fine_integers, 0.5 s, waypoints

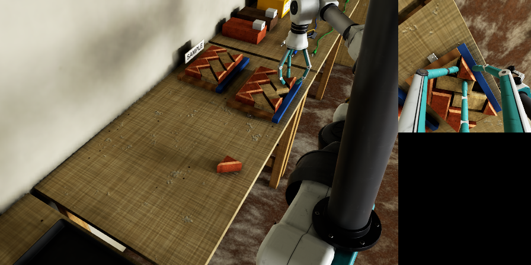R 393 -777 51, -5 2 -100, -57 82 5, 43, tips 0 -25 198, 25 15 200, -25 14 200. Base. Camera 50 309 774, 43 -59 -69, -81 -59 0
39322,-77722,5140,9364,-29582,-585,4255,0,-2475,19814,2501,1469,19995,-2545,1446,19981,0,0,0

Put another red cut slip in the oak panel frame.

39571,-77926,5073,9364,-29595,-543,5821,0,-4809,20182,2497,1454,20002,-2573,1447,19982,-1,-11,0
